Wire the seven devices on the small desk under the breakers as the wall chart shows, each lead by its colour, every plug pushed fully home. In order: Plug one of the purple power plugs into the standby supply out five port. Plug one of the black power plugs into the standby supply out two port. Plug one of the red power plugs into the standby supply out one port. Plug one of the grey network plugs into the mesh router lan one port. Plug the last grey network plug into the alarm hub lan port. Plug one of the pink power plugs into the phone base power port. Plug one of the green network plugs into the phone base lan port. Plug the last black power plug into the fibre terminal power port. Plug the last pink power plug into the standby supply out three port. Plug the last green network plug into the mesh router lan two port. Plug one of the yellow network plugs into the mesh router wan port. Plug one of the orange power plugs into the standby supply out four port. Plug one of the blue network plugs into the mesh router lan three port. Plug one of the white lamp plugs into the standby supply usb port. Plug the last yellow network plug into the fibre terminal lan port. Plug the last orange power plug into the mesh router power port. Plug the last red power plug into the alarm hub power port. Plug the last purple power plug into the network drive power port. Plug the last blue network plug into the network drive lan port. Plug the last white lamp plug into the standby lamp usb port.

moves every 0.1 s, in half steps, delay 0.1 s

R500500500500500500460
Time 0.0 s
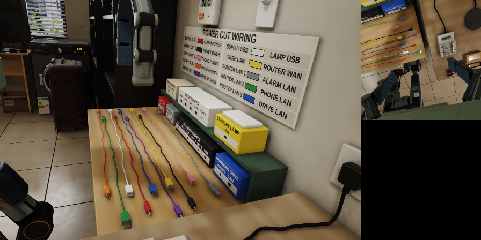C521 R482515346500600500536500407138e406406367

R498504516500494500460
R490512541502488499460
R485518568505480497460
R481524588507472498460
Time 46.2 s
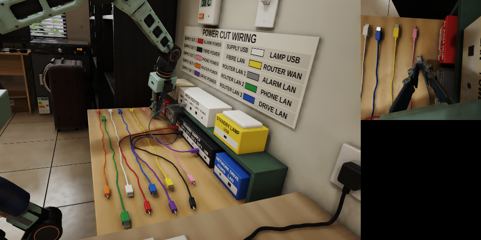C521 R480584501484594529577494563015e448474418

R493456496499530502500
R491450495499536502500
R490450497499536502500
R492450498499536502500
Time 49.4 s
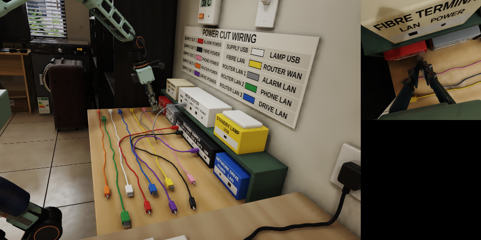C521 R477582512531594511535499406015e406467451

R507496504502500501500
R509498505
R512500503
R517502505
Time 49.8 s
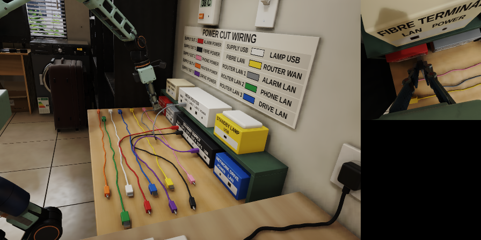C521 R479582513531594512535500406015e407467451

R523500509
R526500512
R528500512
hold
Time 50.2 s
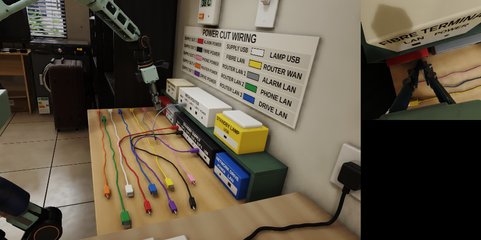C521 R481582514529595510535499406015e410470451

hold
R505500504
R498500499
R496500499
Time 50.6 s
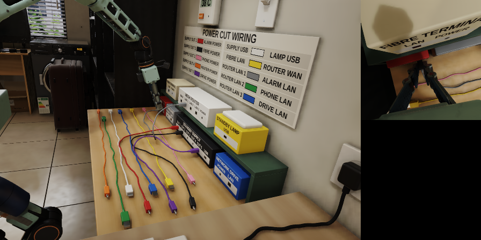C521 R482582514530595511535500406015e410470451

hold
hold
R498500499500500500514
R498500499500500500509
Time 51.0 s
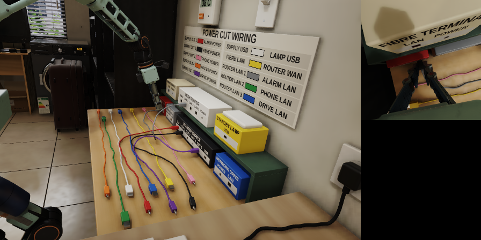C521 R482582514531594512535500406015e409469451

R498500499
hold
R500492500500498500500
R500478500
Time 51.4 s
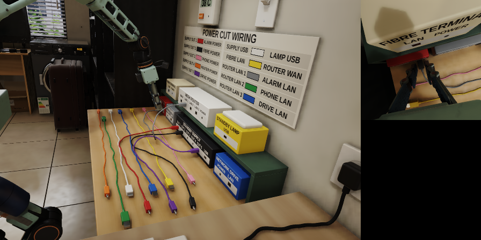C521 R481582514531594512535500406024e409469451

R498462499500488500500
R496452499500474500500
R496446499500464500500
R496444499500462500500
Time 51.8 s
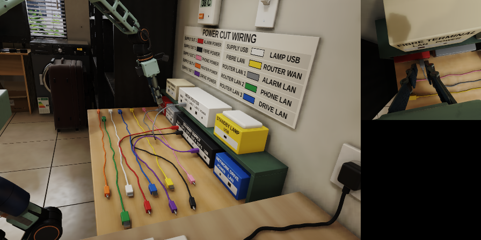C521 R481574514530594515545500410024e410463447

R496444499500462500496
R496444499498462499500
R493444502498462501500
R490446505499464502500
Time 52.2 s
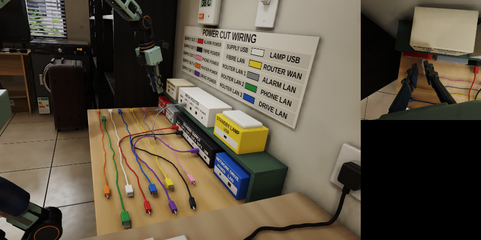C521 R480562514525594522569499427020e413455438

R483452508500464500500
R471456513500462500500
R462474518499462502500
R456496523499462502500
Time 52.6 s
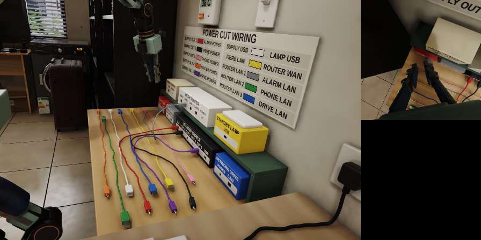C521 R475550516516594529588499453020e416450431

R460520522500462500500
R468540516500464500500e517516505
R481550509499464502500e527524506
R490554507501462502500e536530504
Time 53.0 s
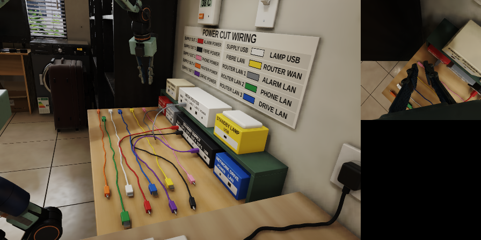C521 R467556520507595531598499480020e418451431

R497556503502462501500e541534501
R498554501500462500500e542538500
R498552499500462500500
R500550500500462500500
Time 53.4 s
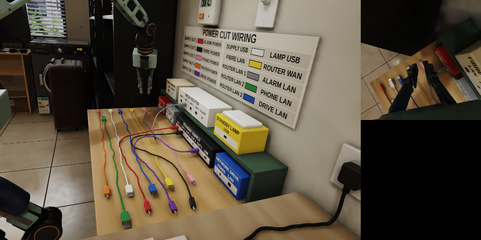C521 R466568521497595532600500510020e427459432

R498540499500466500500
R498530499500472500500
R501518498502482501500
hold
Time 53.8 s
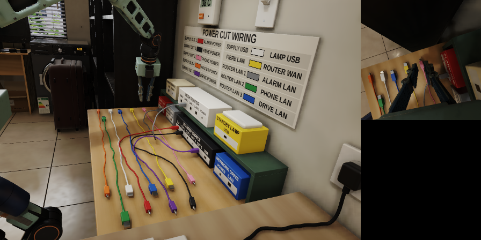C521 R465576521490595530594500533020e434467432

R500500500
hold
hold
R499518502498500499500
R499536502
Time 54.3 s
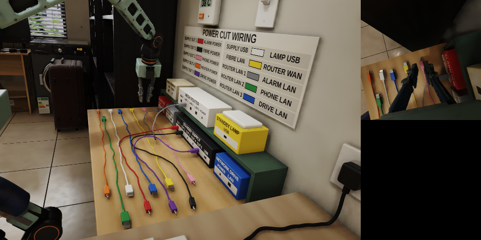C521 R465576521489594531594500534020e435468432

R499544502
R500538500
R500528500
R498518499
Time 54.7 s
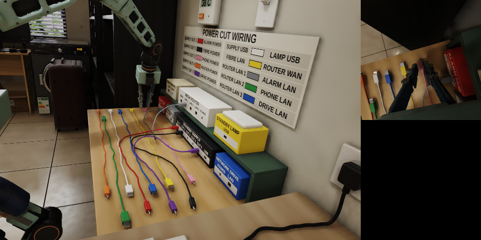C521 R465584521489595530594500534020e437473434

R500508500
hold
hold
R500500500500498500480
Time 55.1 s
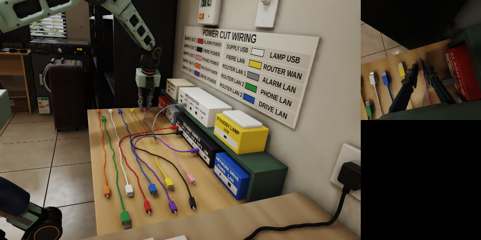C521 R465587521489595530594500534020e437474434

hold
hold
hold
hold
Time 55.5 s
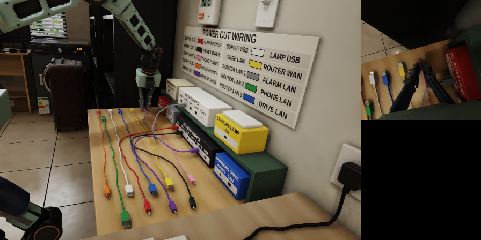C521 R465587521489595530594500535012e437475434

hold
hold
hold
R500480500500502500500
R500458500500506500500
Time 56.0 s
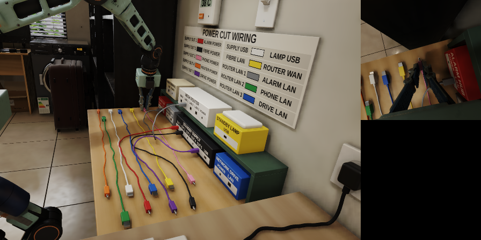C521 R465587521489595530594500535011e437475434

R501438498500518500500
R498430499500532500500
R500426500500538500500
R500424500498538499500
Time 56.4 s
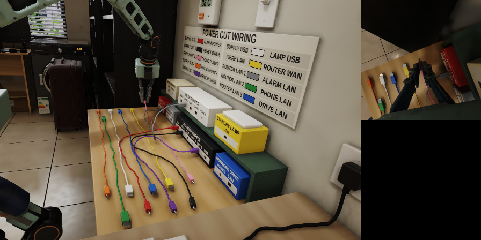C521 R465575521493595532598500522011e432465432

R503424497498538501500
R507426490500538500500
R515434475500538500500
R524444461500538500500
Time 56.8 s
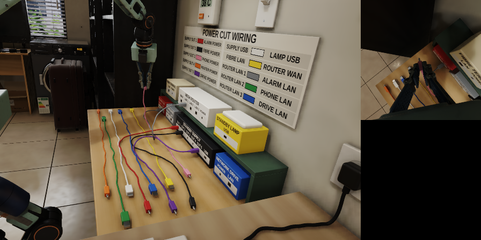C521 R466560521501595532600500496011e423454430

R534464447500538500500
R538482440498538501500
R539500436498538501500
R539512438500536500500
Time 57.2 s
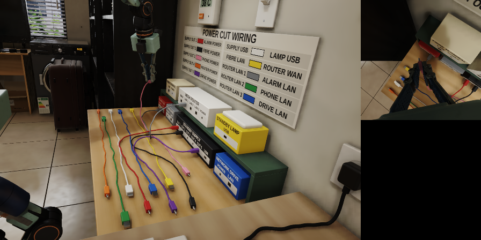C521 R472550511511595531594500467011e417446425

R536528446500536500500
R533546457498538499500
R524564474498538499500
R516570488498538499500
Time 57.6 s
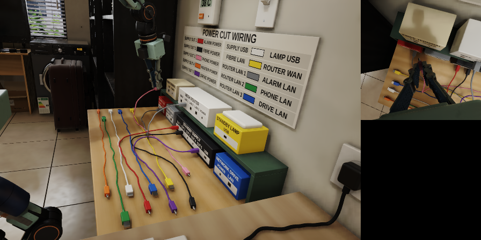C521 R481556497519595525579500439011e416445424

R511574497499538498500
R508574502501538498500
R508570502501538498500
R508560502500536500500
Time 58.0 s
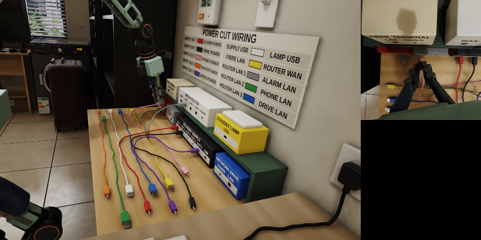C521 R483572496526595518558500419011e415452434

R504546501500532500500
R502532501501524498500
R501516498501512498500
R502506499500504500500
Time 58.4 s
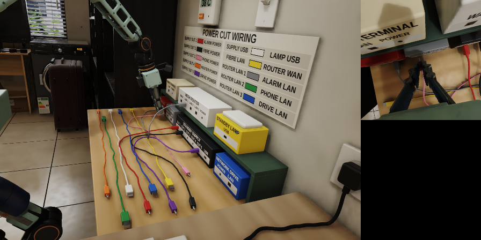C521 R485582496530595512537500407011e412460444

R500500500
hold
hold
hold
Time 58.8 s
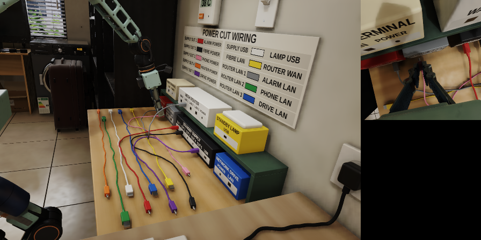C521 R485583496530595511535500406011e412461444

R504502501
R508502502
R510500503
R512500503
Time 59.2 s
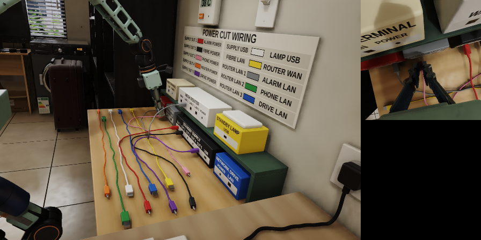C521 R486583496530595511535500407011e412461444

R513500504
R517500505
R521500508
R523502509
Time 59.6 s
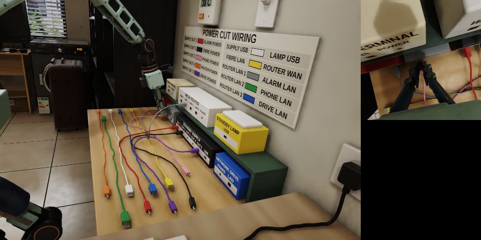C521 R488583497529595510536499407011e414463444

R521502508
R513502504
R506502502
R499502498
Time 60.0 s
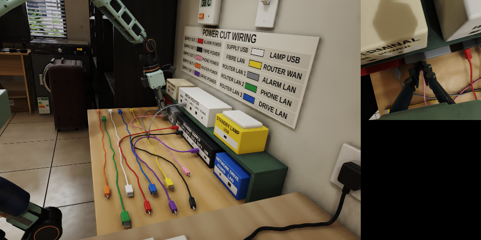C521 R489583498529595510536499407011e415464445

R497500497
R497500497
hold
hold
R497500497500500500514
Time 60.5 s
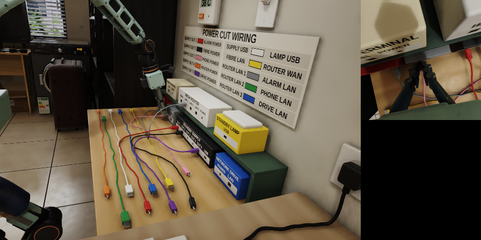C521 R489583497530595511536500407011e414463444

R497500497500500500513
hold
hold
R500488500
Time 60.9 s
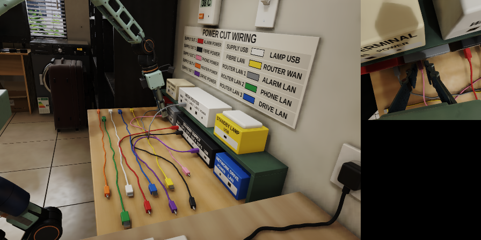C521 R488583497530595512536500407024e414462444

R498468499500498500500
R496444501500488500500
R496426501500474500500
R496416499500466500500
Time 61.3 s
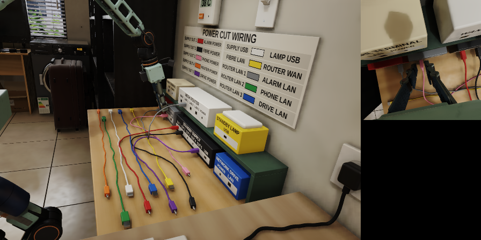C521 R487576497530595513539500408024e413458441

R493416496500462500500e500452450
R481420494498462499500e494452448
R461430491499462502500e489452445
R442450485499462502500e482454445
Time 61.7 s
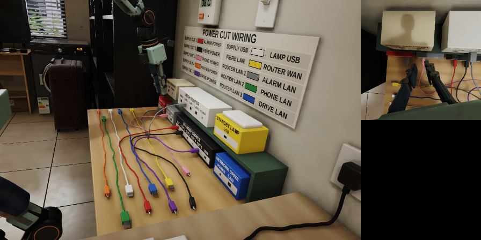C521 R484556496525594521566499425024e413447430

R428476483500462500500
R420496481500462500500
R416506480499462502500
R419508479499462502500
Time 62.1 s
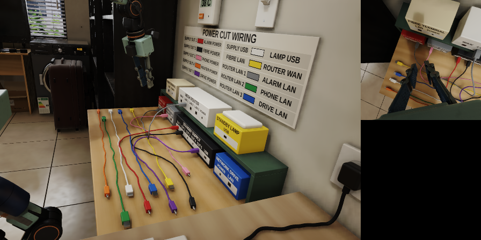C521 R468552492518594528585499447024e408438418

R417510478499462502500
R417510478498462501500
R416510480498462501500
R418514481499462502500
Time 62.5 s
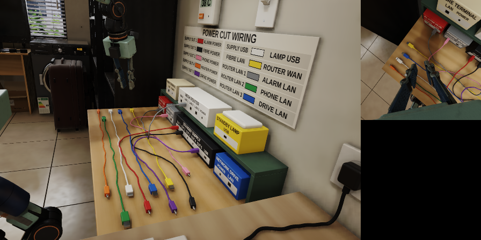C521 R449554488509595531597499474024e405433410

R423520480499462502500
R432536483499462502500
R446554486500462500500
R463568490499462502500
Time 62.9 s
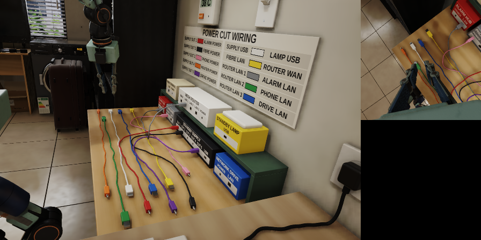C521 R435558484501595532600499499024e404431406

R481570494499462502500
R494562498499466502500
R498546499500472500500
R500526500500482500500
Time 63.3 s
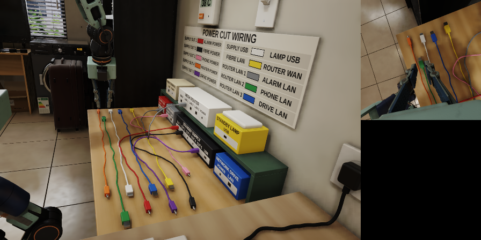C521 R429574483490595530595500530024e417438410

R500510500500492500500
hold
hold
R500500500
R500508500
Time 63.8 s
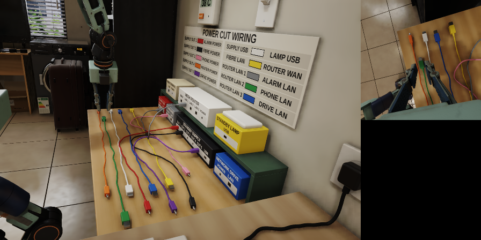C521 R429576483489595530593500536024e420440411

R498524499502502501500
R498536499
R500538500
R500532500
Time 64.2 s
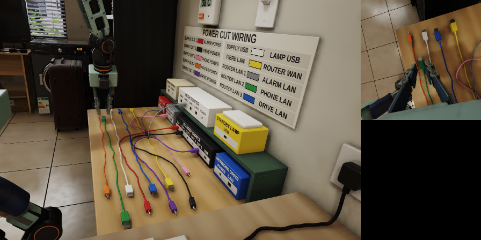C521 R429580483489594531594500535024e423443412

R500524500
R500512500
hold
hold
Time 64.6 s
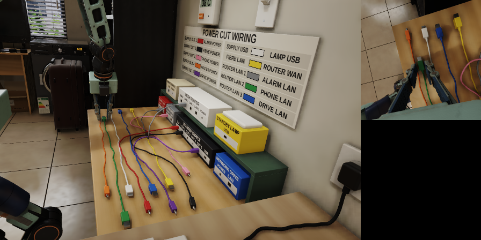C521 R429586483489594531594500535024e426446415

R502500501500500500476
hold
hold
hold
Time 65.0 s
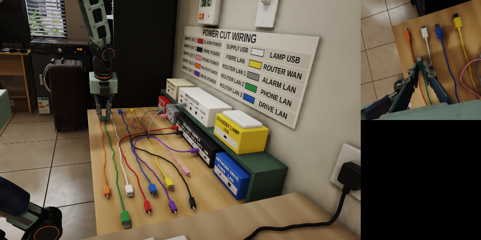C521 R429586483489594531594500535016e426446415

hold
hold
hold
hold
R500476500500502500500
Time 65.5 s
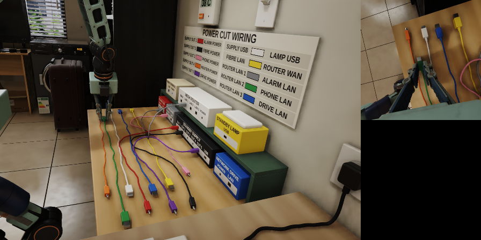C521 R429586483489594531594500535015e426446415

R500448500500506500500
R499424498500518500500
R500412500500530500500
R502406501498536499500
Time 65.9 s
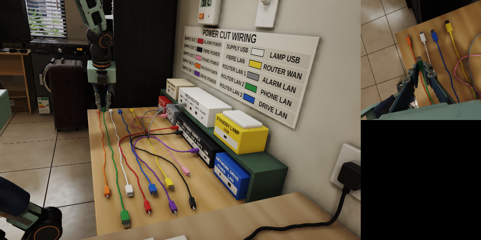C521 R429574483492594532597499525015e419440411

R508406500498538501500
R527416501499538502500
R551430502500538500500
R574456503500538500500
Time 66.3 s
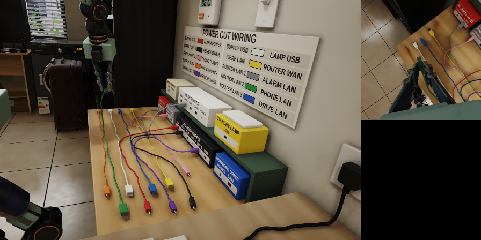C521 R432556483500595533600500500015e402429403

R590480505500538500500
R594494504500538500500
R597500503501538498500
R598500501501538498500e518516532
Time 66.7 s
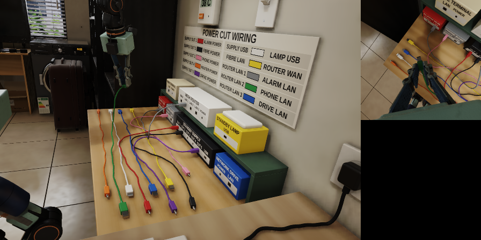C521 R453550483510595531595500467015e403430405

R595502502501538498500
R593506504501538498500
R591516501501538498500
R580540502501538498500
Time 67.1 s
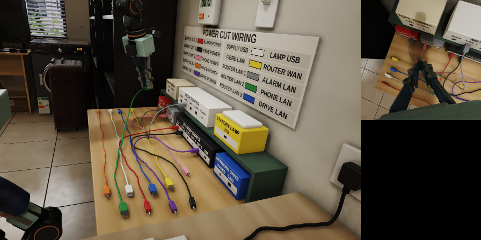C521 R474551484519595526581500442015e408435412

R562564503501538498500
R538582505501538498500
R520590504501538498500
R510588503501538498500
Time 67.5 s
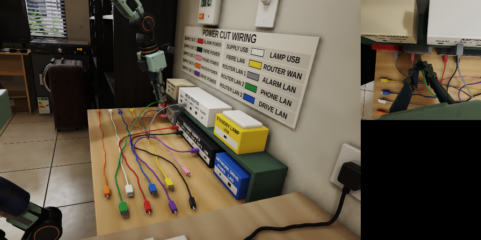C521 R486566484525595520561500420015e415444424

R506576502501536498500
R504560501501530498500
R502544501501524498500
R500522500498514499500
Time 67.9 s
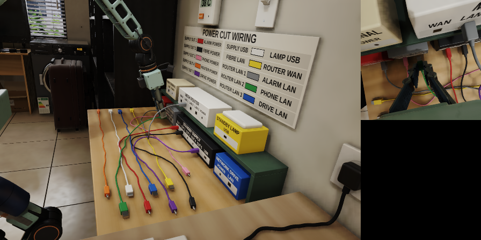C521 R488581485530594513539500408015e414454437

R500506500
R500500500500500500500
hold
hold
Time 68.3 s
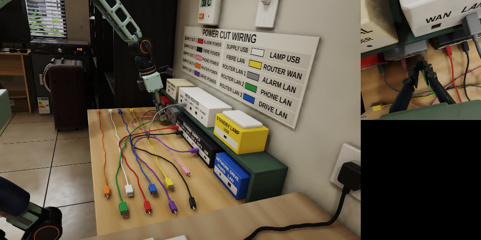C521 R488583485531594511535499406015e413457440

R502498501
R505498504
R509500505
R513500506
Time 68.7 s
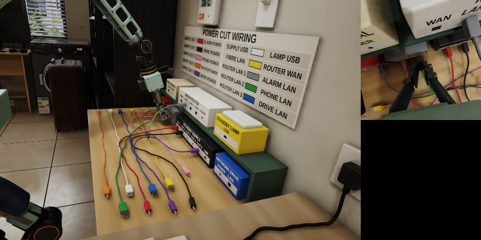C521 R489582485531594511535499406015e414457440

R517500507502498501500
R521500508
R523500509
R521500508
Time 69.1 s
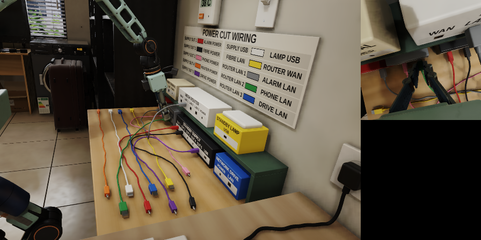C521 R491582486530595511536500407015e416458440

R521500508
R513500506
R504500501
R496500499
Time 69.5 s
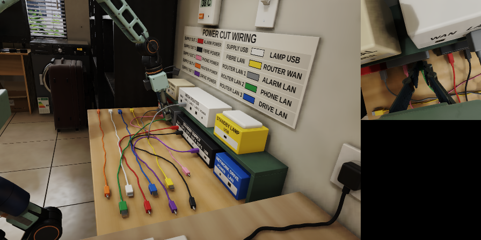C521 R493582487530595511536500407015e418459440

R494500498
hold
hold
R494500498500500500514
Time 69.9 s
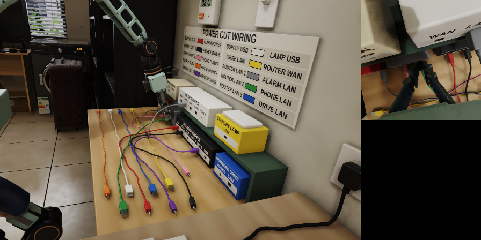C521 R492583486531594512536500407015e417459440

R494500498500500500509
R498498499
hold
R500486500499502502500
